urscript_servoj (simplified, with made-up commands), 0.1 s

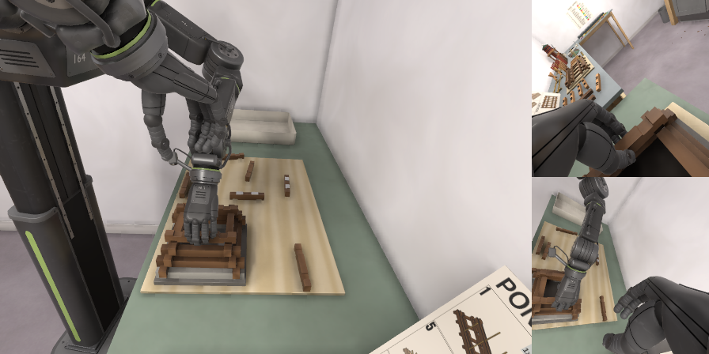R joints 130 86 -125 116 115 -62 -35, 425 -311 397, 0 0 -100, 50 86 0, 28, tips 12 19 105, 17 60 106, 3 60 105, -11 60 103, -23 62 91. L joints 64 1 -105 80 65 -38 4, 382 -174 119, -3 6 -100, -10 99 6, 13, tips 13 -26 105, 18 -52 106, 4 -52 106, -11 -50 102, -23 -48 91. Torso joints 931. Base. Camera 557 -619 556, -7 85 -52, 99 13 8
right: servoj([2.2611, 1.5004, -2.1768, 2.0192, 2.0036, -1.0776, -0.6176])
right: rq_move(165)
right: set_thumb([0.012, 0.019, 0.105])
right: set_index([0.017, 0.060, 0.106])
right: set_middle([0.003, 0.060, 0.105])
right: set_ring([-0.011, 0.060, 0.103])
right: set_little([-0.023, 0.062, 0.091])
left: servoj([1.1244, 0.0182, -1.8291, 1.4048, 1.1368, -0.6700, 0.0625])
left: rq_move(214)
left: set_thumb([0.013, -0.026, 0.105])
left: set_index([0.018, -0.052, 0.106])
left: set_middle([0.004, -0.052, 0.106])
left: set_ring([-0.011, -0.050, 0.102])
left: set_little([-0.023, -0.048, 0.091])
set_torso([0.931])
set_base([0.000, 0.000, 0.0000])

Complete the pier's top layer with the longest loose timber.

right: set_thumb([0.013, 0.018, 0.105])
right: set_index([0.017, 0.060, 0.105])
right: set_ring([-0.011, 0.061, 0.103])
left: servoj([1.1083, 0.0136, -1.8355, 1.3816, 1.1357, -0.6569, 0.0489])
left: rq_move(255)
left: set_thumb([0.013, -0.031, 0.103])
left: set_index([0.018, -0.048, 0.105])
left: set_middle([0.004, -0.052, 0.105])
left: set_ring([-0.011, -0.049, 0.102])
